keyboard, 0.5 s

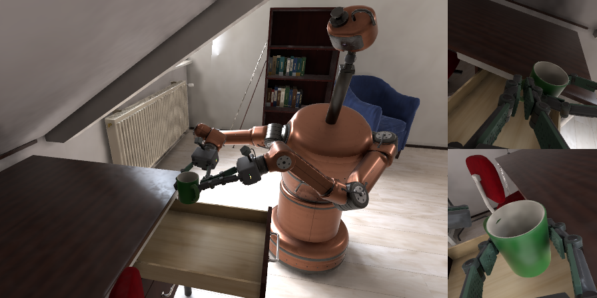R -127 536 833, -37 35 -86, -92 0 39, 76. L -56 487 778, -93 37 -1, -1 0 100, 7. Camera 742, 0 42 91, 100 -1 0

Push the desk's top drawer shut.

R> a38 r62 w81 e10 x8 L> d109 f50 w24 x7
